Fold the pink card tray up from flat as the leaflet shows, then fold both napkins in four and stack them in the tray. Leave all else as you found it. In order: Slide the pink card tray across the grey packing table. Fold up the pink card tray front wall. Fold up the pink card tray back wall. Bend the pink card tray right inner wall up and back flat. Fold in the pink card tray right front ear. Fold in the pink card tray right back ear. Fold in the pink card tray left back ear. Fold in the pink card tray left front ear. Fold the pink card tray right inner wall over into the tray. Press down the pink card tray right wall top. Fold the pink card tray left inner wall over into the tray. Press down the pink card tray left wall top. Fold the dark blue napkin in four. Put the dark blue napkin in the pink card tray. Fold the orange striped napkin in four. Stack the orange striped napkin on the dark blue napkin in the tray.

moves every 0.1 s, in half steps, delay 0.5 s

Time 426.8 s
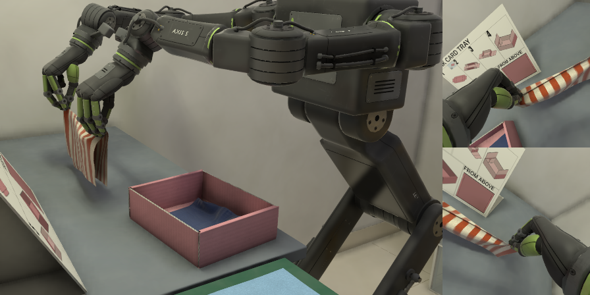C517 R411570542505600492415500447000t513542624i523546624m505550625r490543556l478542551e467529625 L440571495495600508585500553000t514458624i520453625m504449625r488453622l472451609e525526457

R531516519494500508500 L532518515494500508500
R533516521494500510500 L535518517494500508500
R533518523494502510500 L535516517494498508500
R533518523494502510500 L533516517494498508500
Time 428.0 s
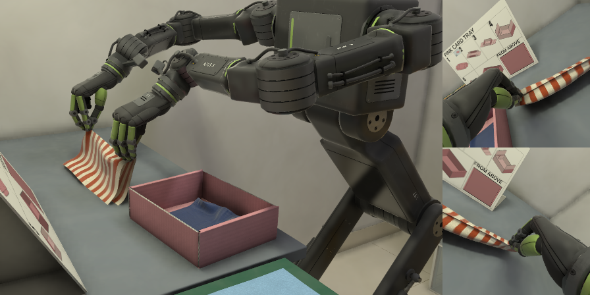C517 R424584547491598482416483449000t513542624i523546624m505550625r490543556l478542551e478532639 L454585501480598499582517555000t514458624i520453625m504449625r488453622l472451609e529537452

R529524521496500508500 L530524515494498506500
R529524521494502508500 L528524515494500508500
R529524521496502508500 L528522515496500508500
R529524519496500508500 L528522513496498506500e496514516
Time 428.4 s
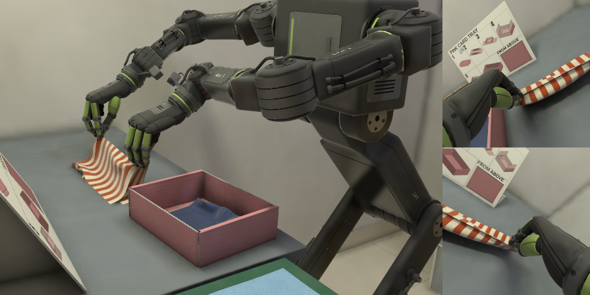C517 R430589551484596478417475450000t513542624i523546624m505550625r490543556l478542551e482531644 L460590505473596495580525554000t513458624i520453625m504449625r488453622l472451609e529541454

R525522519496502508500 L526522513494498506500
R525520517496502506500 L524520513494498506500
R525520517496500506500 L524520513496498506500e504532516
R525518517498500506500 L524518511496500506500e512542514
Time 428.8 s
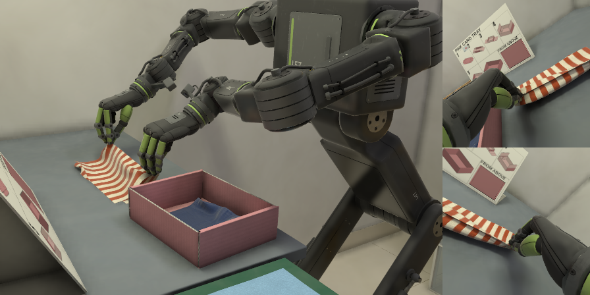C517 R435595555479594474418468452000t513542624i523546624m505550625r490543556l478542551e486529647 L465595509468594491578532554000t513458624i520453625m504449625r488453622l472451609e529545456

R522516515498502506500 L524516511496500504500e514542512
R520514515 L522514509e510532512
R516510514500500502500 L516510508e508526510
R512504510500500502500 L512506506498500500500e508522508
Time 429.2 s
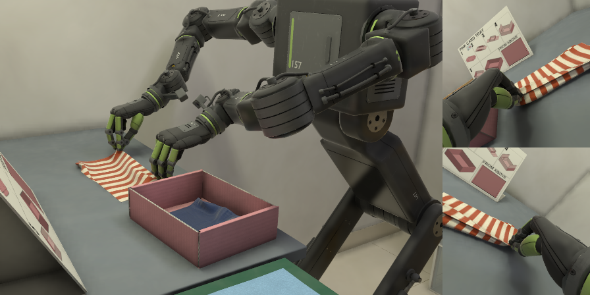C517 R440600558474592471420462453000t513542624i523546624m505550625r490543556l478542551e488529649 L470600512463592488576538554000t513458624i520453625m504449625r488453622l472451609e529549459

R508502506 L508504502
hold
hold
hold
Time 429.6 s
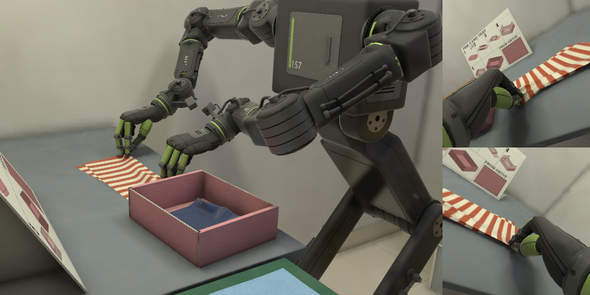C517 R445604561470590469421459455000t513542624i523546624m505550625r490543556l478542551e489529650 L475604515460591486574541553000t513458624i520453625m504449625r488453622l472451609e531557462

hold
R494492496502498498500 L496494492500498498500
R484484488504496496500 L490488486502496496500
R473476481506494494500 L483480480504494492500
R467468473506492492500 L477476475506494490500
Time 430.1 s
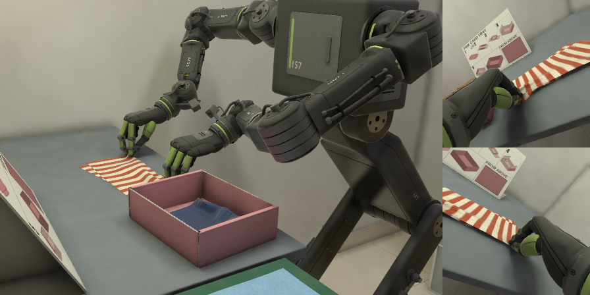C517 R446604562470590469421458455000t513542624i523546624m505550625r490543556l478542551e489529650 L476605516459590485574542553000t513458624i520453625m504449625r488453622l472451609e532560463

R465462469506492492500 L475474473508494490500
R465460467508492492500 L473472471508492490500
R465458465508492492500 L473470471508492490500e494476488
R463458465508490492500 L473470471508494490500
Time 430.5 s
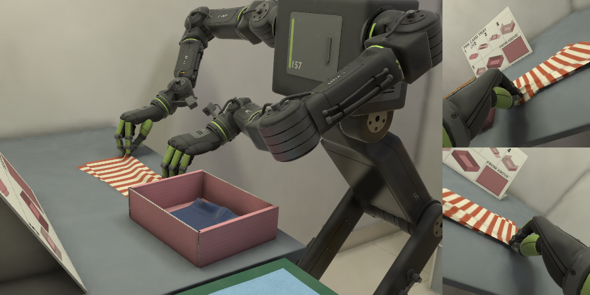C517 R444603560472591470421460452000t513542624i523546624m505550625r490543556l478542551e489529650 L475603514461591486574540554000t513458624i520453625m504449625r488453622l472451609e532560462

R463458465508490492500 L473470471508494490500
R463458465508492490500e469498473 L473470471508492490500
R465458465506490490500 L473472471508492490500
R465458465508490492500 L475472473508492490500
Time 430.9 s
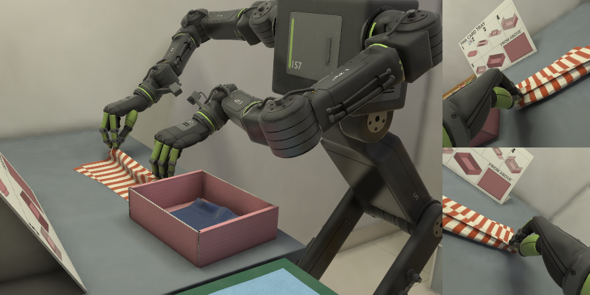C517 R437596553480594473422468446000t513542624i523546624m505550625r490543556l478542551e486530648 L469598509469594489574531560000t513458624i520453625m504449625r488453622l472451609e532557459

R467462467508490494500 L475474475508492490500
R469462467508490494500 L475474475510492490500
R469462467508490494500 L475472475510490490500
R469464467506490492500 L477474477508490492500
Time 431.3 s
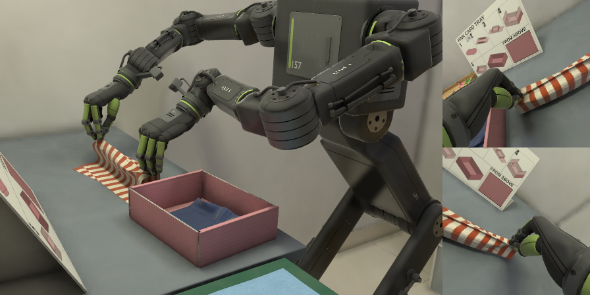C517 R429588546489597477424477439000t513542624i523546624m505550625r490543556l478542551e480531642 L464593503477597494572522566000t513458624i520453625m504449625r488453622l472451609e532552456

R471466467506490492500
R477470471506490494500 L502498498
R492484488 L514506510498502502500
R508500506500502502500 L520510515496502504500e500504502
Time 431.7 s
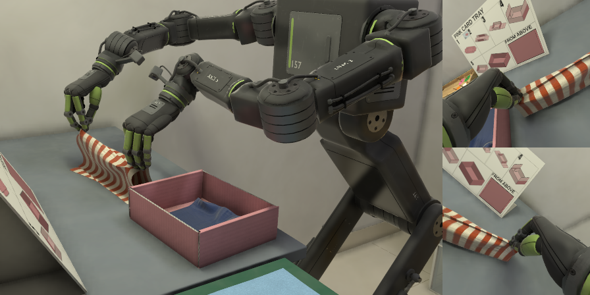C517 R422581538497598483428486432000t514543624i522544624m505551625r490543556l478542551e473532634 L458588498485599499569511571000t513458624i520453625m504449625r488453622l472451609e531549456

R521514519496504506500 L525514519494502506500
R525522525494504506500 L527518521494502506500
R527528527494504506500 L527522521494502504500
R527530527494504506500 L525520517494502504500
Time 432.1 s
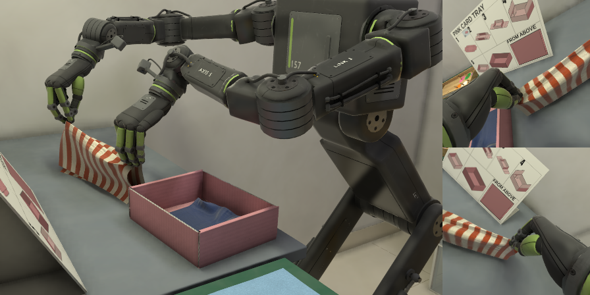C517 R416575532503599487432493427000t513544624i522544624m505551625r490543556l478542551e467531624 L456586496487599501567508574000t513458624i520453625m504449625r488453622l472451609e530547456

R527532527494504506500 L525520517494502506500
R529532525494504506500 L525520519494500506500
R529532527494504506500 L525520519494500506500
R527532527494504506500 L525520521494500506500
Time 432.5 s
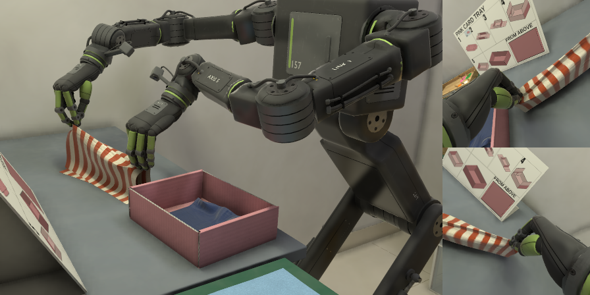C517 R420579536500599484431488429000t513544624i522544624m505551625r490543556l478542551e470532628 L461590501483599497568514572000t513458624i520453625m504449625r488453622l472451609e530549457

R527534525494502506500 L525520519494500506500
R527534525494502506500 L525518519494500506500
R527534525494502506500 L525518519496500504500e509534520
R527532525494502508500 L523516519496500504500e515542522
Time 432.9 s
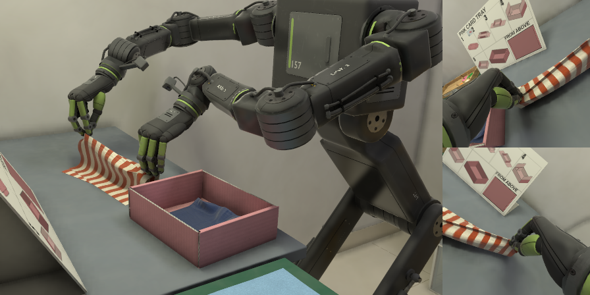C517 R425586542495598480430482431000t513544624i522544624m505551625r490543556l478542551e475532636 L465594505479598493568520571000t513458624i520453625m504449625r488453622l472451609e531553459

R527530521494502506500 L523516517494500504500e513538522
R525526519494502506500 L520512515494500506500e511528520
R521524519496500506500 L520512515496500506500e509526520
R521522519496500506500 L518512515496500504500e509524520
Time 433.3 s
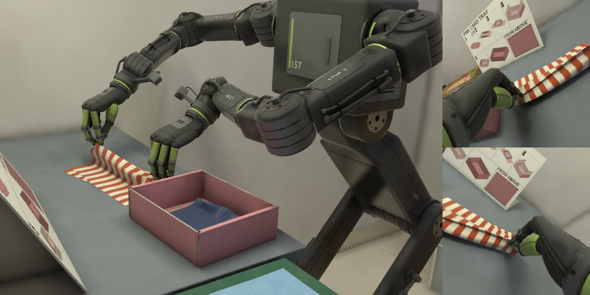C517 R430594547490596476429476434000t513544624i522544624m505551625r490543556l478542551e480532642 L470599509474596489567526570000t513458624i520453625m504449625r488453622l472451609e531557462

R518518515496500504500 L514510514496500504500e509522520
R514512512496500504500 L512506510e508518516
hold
hold
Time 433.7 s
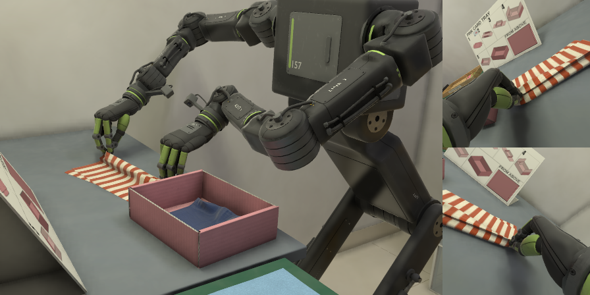C517 R435600552485595471430469436000t513544624i522544624m505551625r490543556l478542551e484532646 L474602513471595485566531569000t513458624i520453625m504449625r488453622l472451609e534565466

hold
hold
L506498504498496502500
R502498500500498500500 L508498508496494504500e507520524
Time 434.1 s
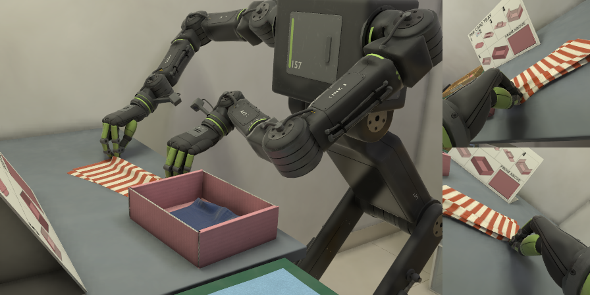C517 R438604555482593468431466437000t513544624i522544624m505551625r490543556l478542551e487532648 L477605516469594483565534568000t513458624i520453625m504449625r488453622l472451609e536569469

L508498514496494506500e529550537
R502498500500498500500 L510498510494494506500e547566547
R502496498500496500500 L512498506494492504500e541550543
L512498506494492504500e525530535
R500498498500498500500 L510498508494492506500e521524533
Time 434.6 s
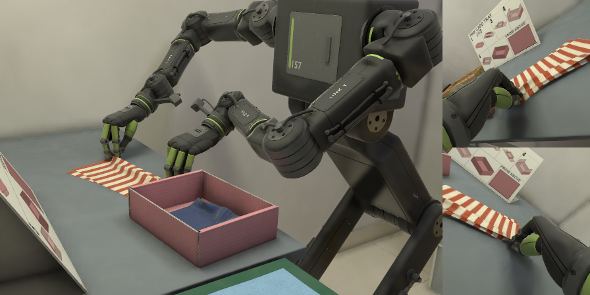C517 R438604555482593469431466437000t513544624i522544624m505551625r490543556l478542551e487532648 L477605516469593483564534569000t513458624i520453625m504449625r488453622l472451609e536570470

R500500500502498500500 L510500510496494506500e523526535
R502498500502496502500 L508500510496494504500e523524535
L508498508496494504500e519518533
L508498504496496502500e511508520
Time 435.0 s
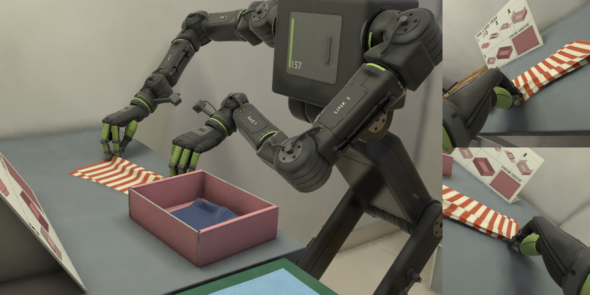C517 R438604555483593468432466435000t513544624i522544624m505551625r490543556l478542551e487532648 L478605518467592478559539570000t513458624i520453625m504449625r488453622l472451609e544581479

L504498500498498502500
R500498498
hold
Rt505526487i496490495 Lt505472486
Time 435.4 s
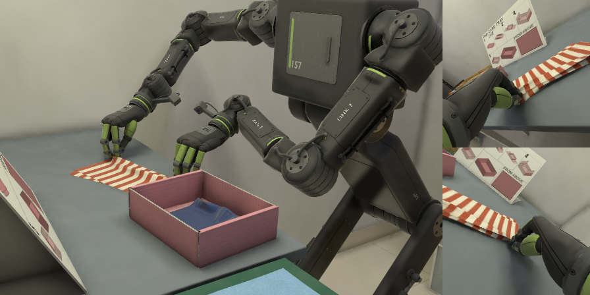C517 R438604555484593468434466434000t513544624i522544624m505551625r490543556l478542551e487531648 L480605520465590473554543572000t513458624i520453625m504449625r488453622l472451609e548586486

R500496500t504516492i499497498m500494495r500499502l500499501 L502496498t504482492i500507497m501501498r499495500l499495501
R500494500t502497498i501510501m501507499r500499504l501499503 Lt502501498i501490502m500491500r499489500l499488501
R502492498t501482501i500523502m501515500r500497507l501498507 L502494498t502515500i501481501m500486500r500481500l499481501
R502490498500500498500t501479502i500522502m501516502r500498507l501498506 L502490500498502502500t502518501i500484500m500485501r501486500l500487499
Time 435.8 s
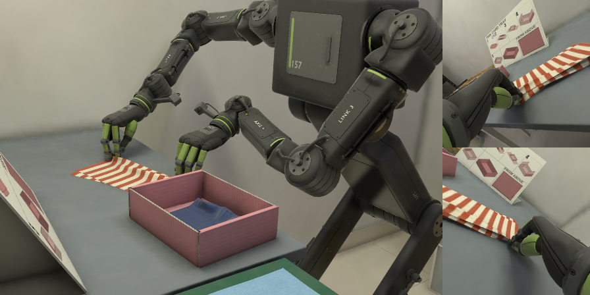C517 R438604555484593468434466433000t513544624i522544624m505551625r490543556l478542551e487531648 L481605520464589470552545572000t513458624i520453625m504449625r488453622l472451609e550587488

R502486498t501483502i500515501m501511501 L502486500t501514501i499488498r501490500l501494499
R502484498t500494500m500504500l500500502 L502486500498504502500i499493499m500496500r500495500l501495499e502502502
R502482498502498498500i500501500r500500502l500500502 L502482498498506502500i500496500
R500480498504496498500m500499500l500500501 L502480496496508502500
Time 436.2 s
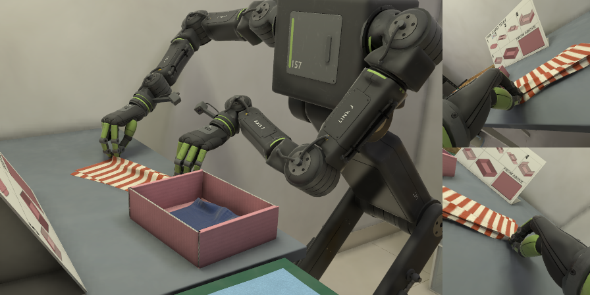C517 R438604555484593468434466433000t514544622i524549624m506556624r490542559l479541553e487531648 L481604520464589470552545572000t513459623i521449626m504443625r487445622l471442610e550587488

R500474498504494498500 L498476494496510504500
R500470498506492496500 L496472492498514504500
R500466498506490496500 L496470492498516504500
R502468498506488496500 L496472492496514502500
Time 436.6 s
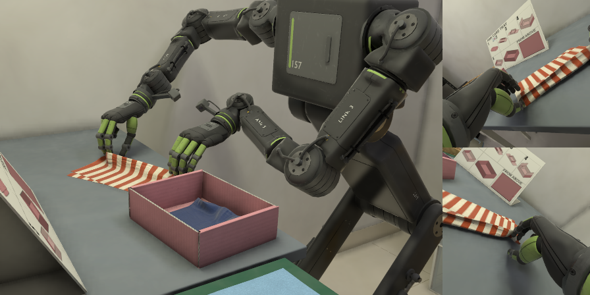C517 R438602555485594468434467433029t515525624i524568626m506569625r490540565l479539559e487530648 L481602520462588470554547570027t515475624i521433625m504431625r488432622l472431609e550587488

R502480498504492496500 L500482494498508502500
R502492500
hold
L500498500500500500500
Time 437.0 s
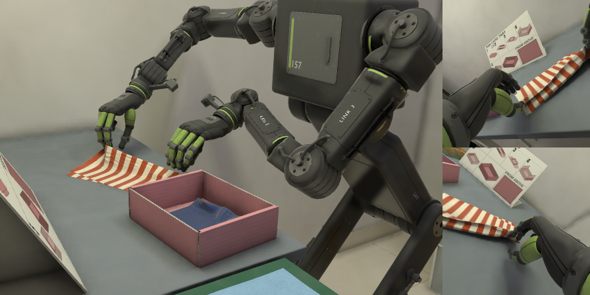C517 R438596555489595471436471429028t515525624i524568626m506568625r490540566l479539560e488528649 L480596519458586472558550564028t515475624i521432625m504431625r488431622l472429609e549586484

hold
L502498500500502500500t500504500i500496500m500496500r500496500l500496500
R504502500 L498498502500506498500
R506506502 L492496504498512494500
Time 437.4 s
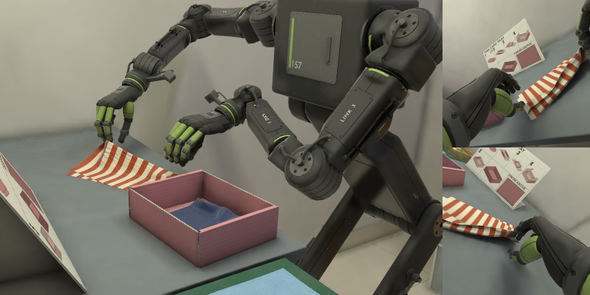C517 R438593555492596473439474425028t515525624i524568626m506568625r490540566l479539560e488526649 L479593518455585473561551560028t515475624i521432625m504431625r488431622l472429609e549585480

R506512504 L486496506496520490500
R508516506 L482496511496526488500e485484480
R508518508 L480494513496530488500
R508518508 L480492513496530486500
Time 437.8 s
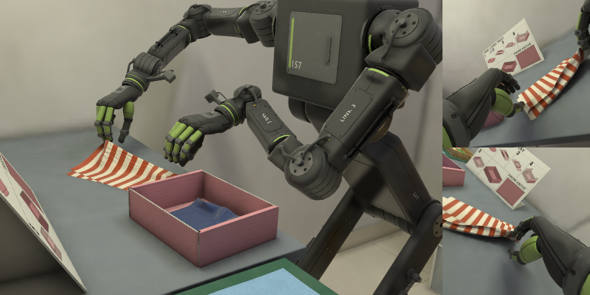C517 R438593555492596473439474425028t515525624i524568626m506568625r490540566l479539560e488526649 L479593519455585473562551560032t515477624i521430625m504429625r488429622l472427609e549585480

R508518508 L480494513496530486500e477472475
R508516508 L480494513498530488500e469460469
R508516508 L480494513498528488500e467454467
R508518506 L480494513496528486500e467452471
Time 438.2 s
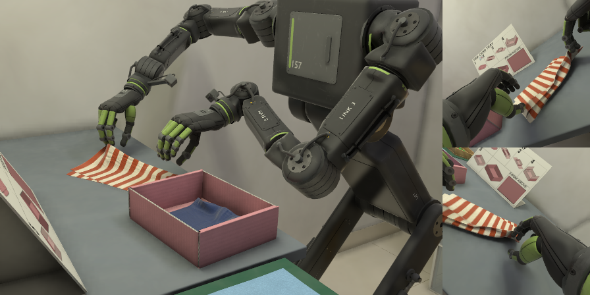C517 R439596556492596473439474425028t515525624i524568626m506568625r490540566l479539560e488526649 L475593521458588478574547547036t515479624i521428625m504427625r488427622l472425609e547583477

R506514506 L480494511496530486500e467448471
R506510504 L480494511496530486500e471448473
L482498513496528488500e477460483
L480502513496528488500
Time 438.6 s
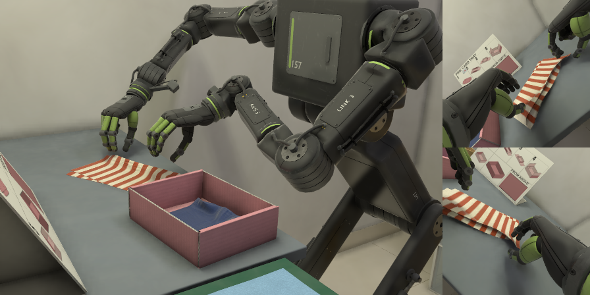C517 R440601558492596473439474425028t515525624i524568626m506568625r490540566l479539560e488527650 L471592524463591484587540528036t515479624i521428625m504427625r488427622l472425609e542577471

L480504513498530486500
L480502513498530486500
R502498500 L480504513496528488500e480462497
L478504515496528488500e474448497
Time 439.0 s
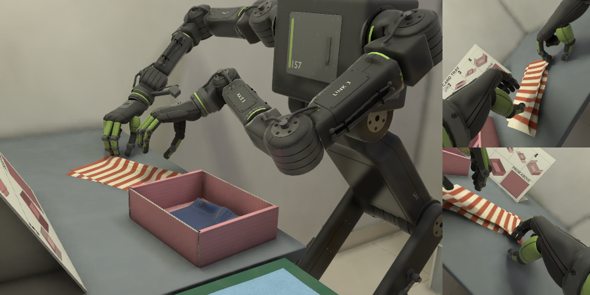C517 R441604559492596473439474425028t515525624i524568626m506568625r490540566l479539560e489527650 L466591527470594488595531506036t515479624i521428625m504427625r488427622l472425609e536566465

L478504515496528486500e476454501
L480504513496530486500
L480504513496530488500
L480502513498528488500
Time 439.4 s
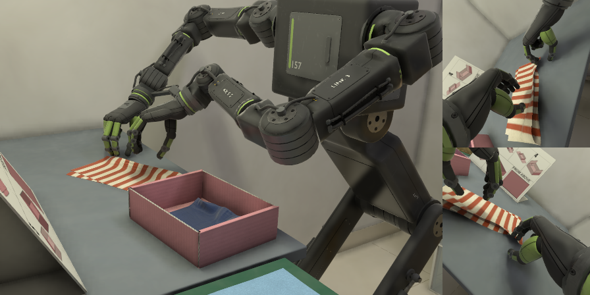C517 R441604559492596473439474425028t515525624i524568626m506568625r490540566l479539560e489527650 L461593530477597491597521484036t515479624i521428625m504427625r488427622l472425609e533561463

L484502510498522490500
L490500506498516494500
L498498504
L500498500500502500500
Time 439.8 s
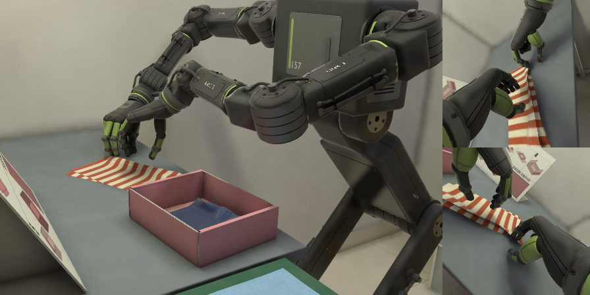C517 R441604560492596473439474425028t515525624i524568626m506568625r490540566l479539560e489527650 L457595533486599491592510463036t515479624i521428625m504427625r488427622l472425609e528552463

hold
hold
hold
hold
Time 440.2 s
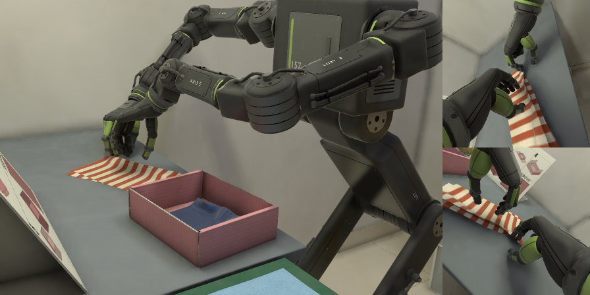C517 R441604560492596473439474425028t515525624i524568626m506568625r490540566l479539560e489527650 L453596535491599491586503449036t515479624i521428625m504427625r488427622l472425609e525548466

L502508500
L500518500
L498530500
L494538498
L496532500
L500520500
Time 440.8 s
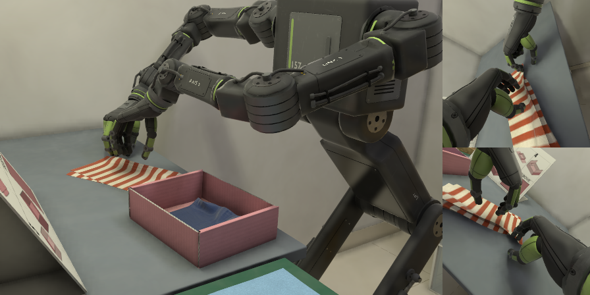C517 R441604559492596473439474425028t515525624i524568626m506568625r490540566l479539560e489527650 L453596535491599491586503449036t515479624i521428625m504427625r488427622l472425609e525548466

L502510498
L504508498
L502506498
L502506500
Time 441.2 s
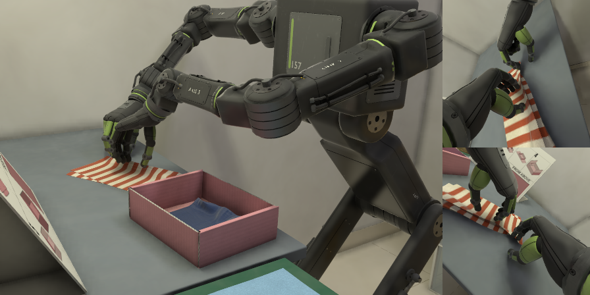C517 R441604559492596473439474425028t515525624i524568626m506568625r490540566l479539560e489527650 L452602535491599491586503449036t515479624i521428625m504427625r488427622l472425609e526551468

L502508498
hold
hold
hold
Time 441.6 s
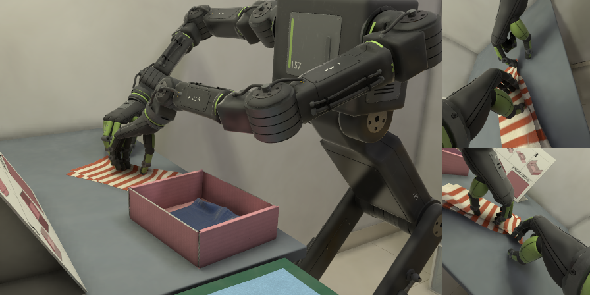C517 R441604559492596473439474425028t515525624i524568626m506568625r490540566l479539560e489527650 L452605535491599491586503449036t515479624i521428625m504427625r488427622l472425609e526553468

R500498502 Lt501499501
R496496508
R492496514
R488496516
R488496516
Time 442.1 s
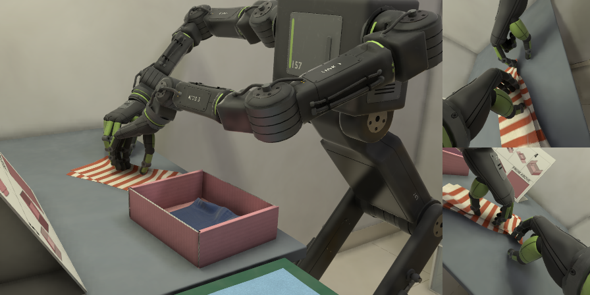C517 R441604560492596473439474425028t515525624i524568626m506568625r490540566l479539560e489527650 L452606535491599491586503449036t515479624i521428625m504427625r488427622l472425609e526553469

R488494516
R489494518
R488496516
R488496516
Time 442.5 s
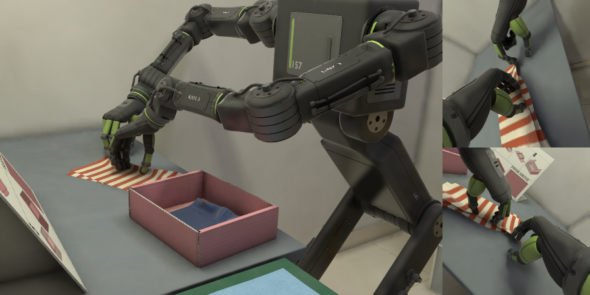C517 R440603562492596473439474425028t515525624i524568626m506568625r490540566l479539560e489526650 L452605536491599491586503449036t515479625i521428625m504427625r488427622l472425609e526553469

R488496516
R490496512
R494496508
R498496502500500502500
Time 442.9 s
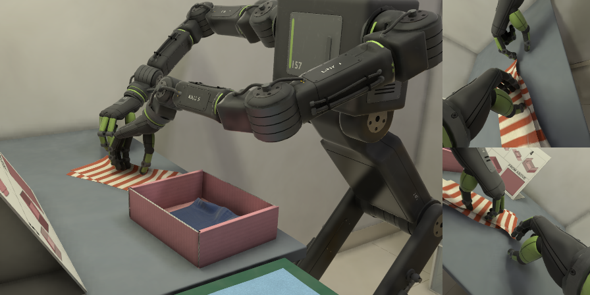C517 R437603566493596473439474425028t515525624i524568626m506568625r490540566l479539560e490525651 L452605536491599491586503449036t515479625i521428625m504427625r488427622l472425609e526553469

Lt502499499
hold
hold
hold
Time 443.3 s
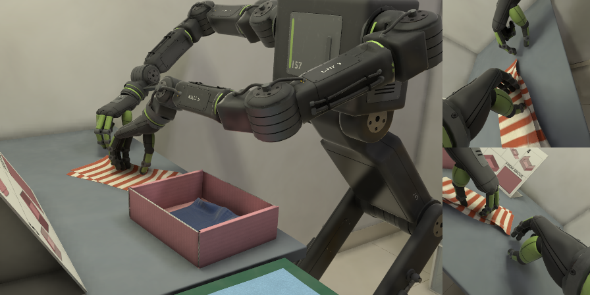C517 R434602569493596473439474425028t515525624i524568626m506568625r490540566l479539560e491524652 L452605536491599491586503449036t514479625i521428625m504427625r488427622l472425609e526553469

Lt501496500i500501500m500501500r500505500l500506500
Lt501491499i500504499m500502499
Lt501485498i500507499m500504499
R504500496 L502506498r500502500
Lt501493499r500503500l500502500
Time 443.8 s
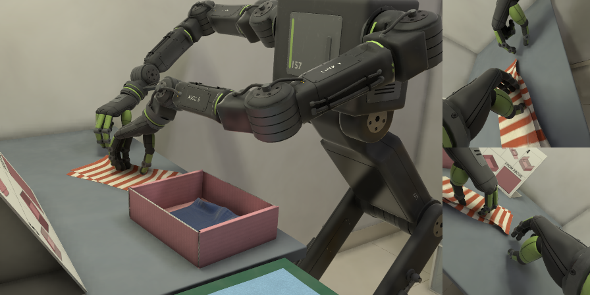C517 R434602570492596473439474425028t515525624i524568626m506568625r490540566l479539560e491524652 L452606535491599491586503449036t515479624i521428625m504427625r488427622l472425609e526553469

Lt500500501m500502500r500504500l500504500
Lt500504501i500500501m500502501
R504496498 Lt500504501r500503500
Lt500505501l500502500
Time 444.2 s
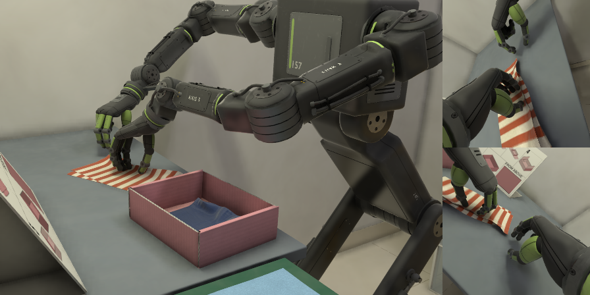C517 R434602570492596473439474425028t515525624i524568626m506568625r490540566l479539560e491524652 L452606535491599491586503449023t515470623i521433624m504430624r488432622l472431609e526553469

Lm500501500r500502500
Lt500503501l500502500
R500496496502498500500 Lt500503501
R494490494504492500500 Lt500504501
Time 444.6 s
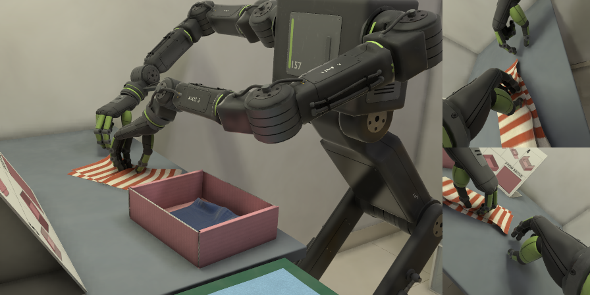C517 R434602570492596473439474425028t515525624i524568626m506568625r490540566l479539560e491524652 L452606536490599491586504449018t515467623i521435624m504433625r488436622l472434609e526553469

R486482490506482500500 Lr500501500
R480474487508474500500
R475468483508468500500
R473466483508464500500
R473466483508464500500
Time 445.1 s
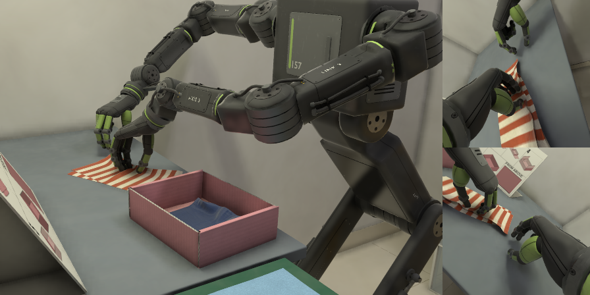C517 R434602570492596473440474425028t515525624i524568626m506568625r490540566l479539560e491524652 L452606536490599491586504449019t515469623i521435625m504434625r488438622l472437609e526553469

R474466485510466500500e465512469
R477470483510466502500
R481476475508466502500
R487486470506464502500
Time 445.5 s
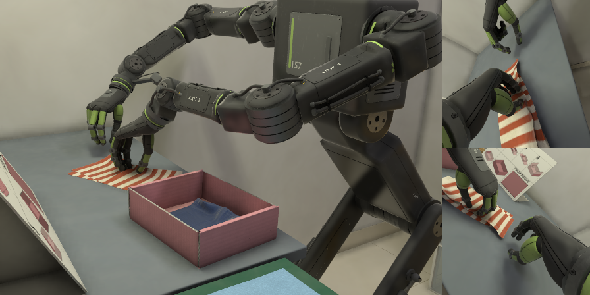C517 R429598568497597478454479414028t515525624i524568626m506568625r490540566l479539560e488526649 L452606536490599491586504449020t515469623i521435625m504434625r488439622l472437609e526553469

R489490466504464502500
R489492464504466502500
R491492464504466502500
R491490464504464502500
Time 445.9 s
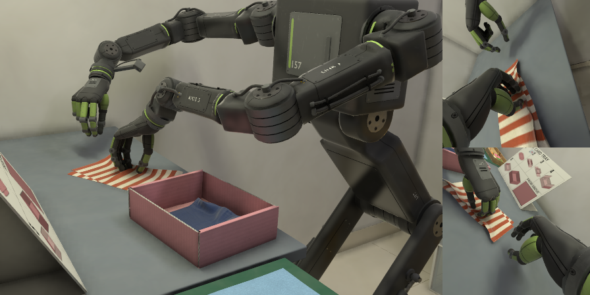C517 R423591564502599484479485403028t515525624i524568626m506568625r490540566l479539560e480530642 L452606536491599491586504449020t515469623i521435625m504434625r488439622l472437609e526553469

R491490464506464502500
R491490464506464504500
R491492464504464504500
R495494462504466502500
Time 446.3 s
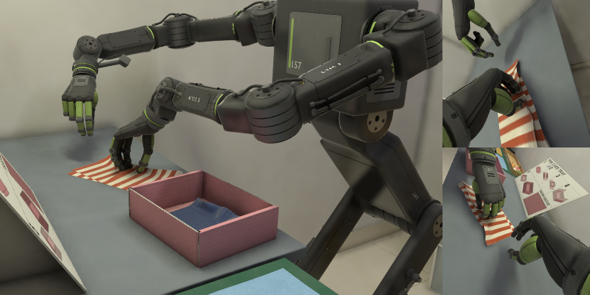C517 R420589558505599489505489401028t515525624i524568626m506568625r490540566l479539560e472534631 L452606536491599491586504449020t515469623i521435625m504434625r488439622l472437609e526553469

R503496460504466502500
R513500458504464502500e484490432
R523504455504464504500e486494438 L504504496
R527506455502466504500e490502444 L504500496
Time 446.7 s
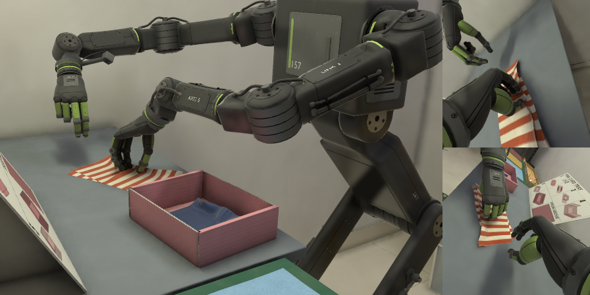C517 R418588550506600494532492406028t515525624i524568626m506568625r490540566l479539560e464536617 L452606536491599491586504449020t515469623i521435625m504434625r488439622l472437609e526553469

R529508455502466502500e492504440 L504498498
R529506453502464502500 L504494498
R529506451502464504500 L504492498
R533508457502470504500 L504488498
